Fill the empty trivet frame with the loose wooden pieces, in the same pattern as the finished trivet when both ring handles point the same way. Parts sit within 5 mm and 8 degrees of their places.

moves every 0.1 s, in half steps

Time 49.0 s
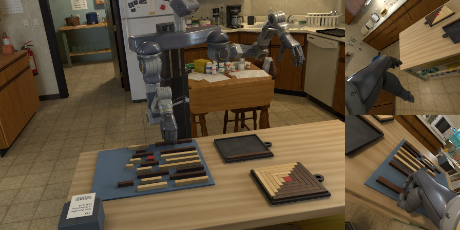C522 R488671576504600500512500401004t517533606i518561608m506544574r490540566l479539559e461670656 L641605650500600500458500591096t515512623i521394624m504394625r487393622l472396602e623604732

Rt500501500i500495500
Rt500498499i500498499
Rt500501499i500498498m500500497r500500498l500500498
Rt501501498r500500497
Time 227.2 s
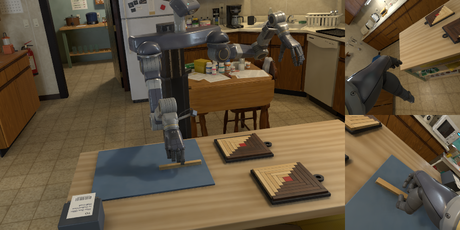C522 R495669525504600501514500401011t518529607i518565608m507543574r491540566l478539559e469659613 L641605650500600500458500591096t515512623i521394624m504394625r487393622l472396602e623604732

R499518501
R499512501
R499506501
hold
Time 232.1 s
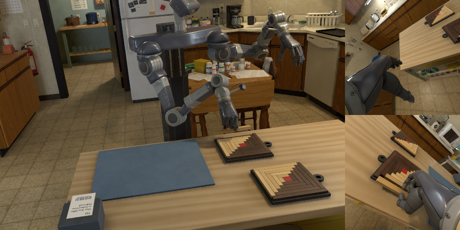C522 R558664582506600501513500401004t518533606i519559608m507544566r490541559l478541554e491660626 L641605650500600500458500591096t515512623i521394624m504394625r487393622l472396602e623604732

R498526477
R500518492
R502508496
R503502494
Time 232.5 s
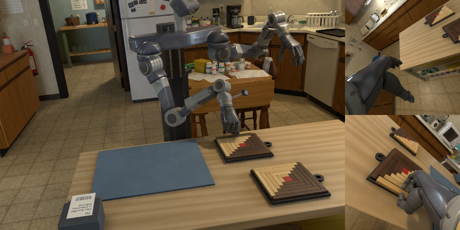C522 R558669578504600501512500401004t518533606i519559608m507544566r490541559l478541554e490660626 L641605650500600500458500591096t515512623i521394624m504394625r487393622l472396602e623604732

R503498492
R503498494
R500502497e497496491
R500506500
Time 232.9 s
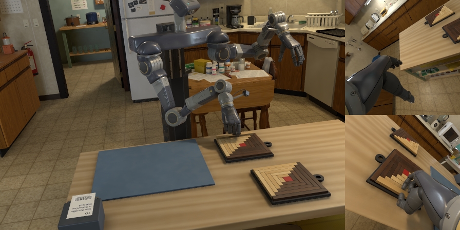C522 R559669577504600501512500401004t518533607i519559608m507544566r490541559l478541554e490659625 L641605650500600500458500591096t515512623i521394624m504394625r487393622l472396602e623604732

R500508500
R500508500
hold
hold
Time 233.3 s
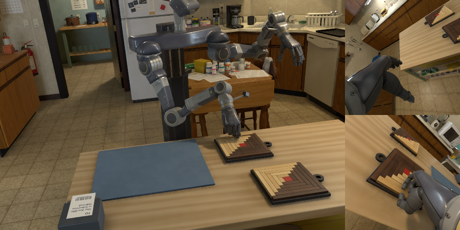C522 R559670577504600500512500401004t517533607i519559608m507544566r490541559l478541554e490659625 L641604650500600500458500591096t515512623i521394624m504394625r487393622l472396602e623604732

hold
Rt500501499i500498499
Rt501500500i500499500
Rt500498500i500502500
R497500500t500497501i500503500
Rt500496500i500505500
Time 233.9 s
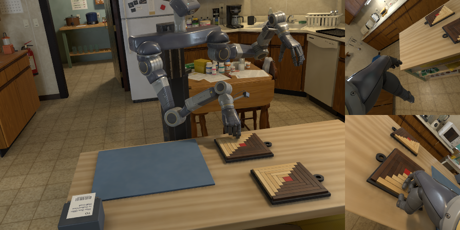C522 R560671577504600500512500401007t517530607i519561608m507544566r490541559l478541554e490660625 L641605650500600500458500591096t515512623i521394624m504394625r487393622l472396602e623604732

Rt500498500i499505500m500500501r500500501l500500501
hold
hold
R499494501
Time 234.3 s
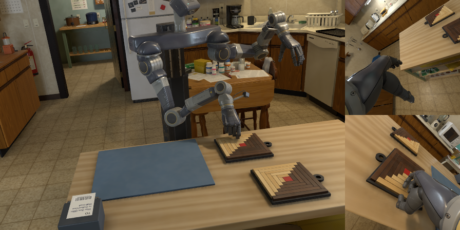C522 R559671577504600500512500401011t518529607i518565608m507544567r490541560l478541555e490660625 L641605650500600500458500591096t515512623i521394624m504394625r487393622l472396602e623604732

R499484501
R499470501t500498500i500502500m500499503r500500502l500500501
R497454500m500499505l500500502
R487450501t499492500i499507500m500500505r500501503
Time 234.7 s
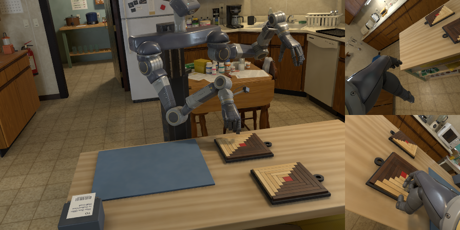C522 R559663577504600500512500401013t518527607i518567608m507543571r490541562l478541556e492658623 L641605650500600500458500591096t515512623i521394624m504394625r487393622l472396602e623604732

R472454502t498486504i498515504m500500504r500500502l501498503
R450454502t497484508i498516508r500500502l501498503
R432446503r500500502
R428450504t498494505r500500502
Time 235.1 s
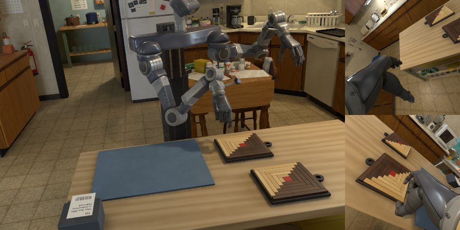C522 R548652577505600500512500401038t515511614i515584616m507543574r490541565l478539559e491657621 L641605650500600500458500591096t515512623i521394624m504394625r487393622l472396602e623604732

R438460503t500498502r500499501
R448466502t500499501r500499501e504500504
R448466502t501500500e533504538
R440466503e554502564
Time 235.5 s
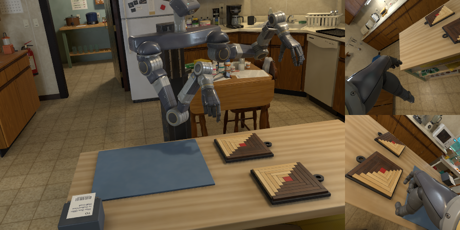C522 R536644577505600501512500401039t515509616i515584616m507543574r490540566l479539559e493658624 L641605650500600500458500591096t515512623i521394624m504394625r487393622l472396602e623604732

R439472505e553496560
R449482504e534494539
R463492501e519496521
R482496501e508498509
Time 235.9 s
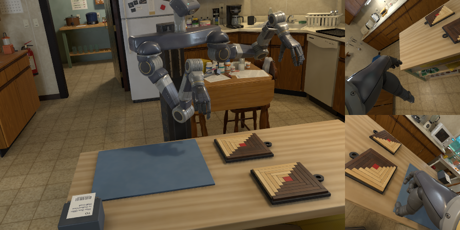C522 R526641578505600501512500401039t515509615i515584616m507543574r490540566l479539559e500657634 L641605650500600500458500591096t515512623i521394624m504394625r487393622l472396602e623604732

hold
hold
hold
hold
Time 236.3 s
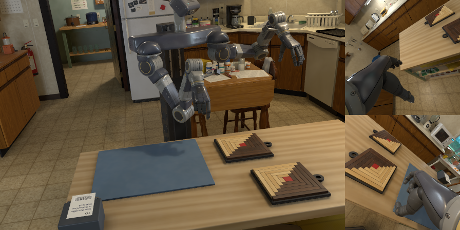C522 R526641578504600501512500401039t515509615i515584616m507543574r490540566l479539559e501657634 L641605650500600500458500591096t515512623i521394624m504394625r487393622l472396602e623604732

hold
hold
hold
hold
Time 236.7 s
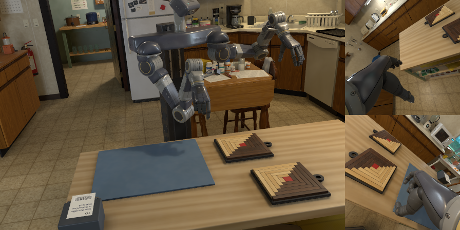C522 R526641578504600501512500401039t515509615i515584616m507543574r490540566l479539559e501657634 L641605650500600500458500591096t515512623i521394624m504394625r487393622l472396602e623604732

hold
hold
hold
hold
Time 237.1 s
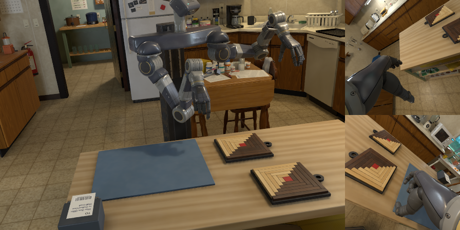C522 R526641578504600501512500401039t515509615i515584616m507543574r490540566l479539559e501657634 L641605650500600500458500591096t515512623i521394624m504394625r487393622l472396602e623604732

done
